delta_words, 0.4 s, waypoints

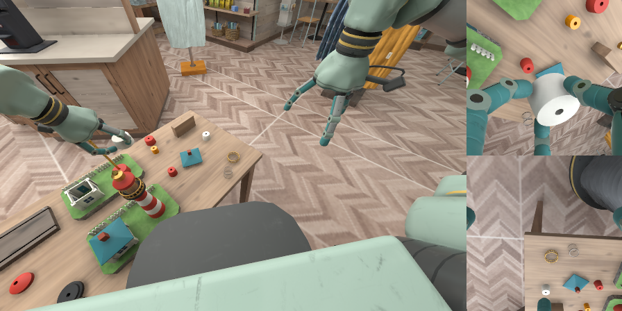R 217 255 324, 0 100 0, -92 0 -39, 142, tips 0 -82 147, 71 41 147, -71 41 147. L -363 356 333, 18 93 33, -54 -19 82, 42, tips 0 31 147, 19 -11 146, -27 -19 148. Base. Camera 1337, 0 79 62, 100 0 0

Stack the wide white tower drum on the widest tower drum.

R right 0m500500500 L left 87 up 63 away 7 ccw 27 close 14t500489497i499500500m512516494 B500500500
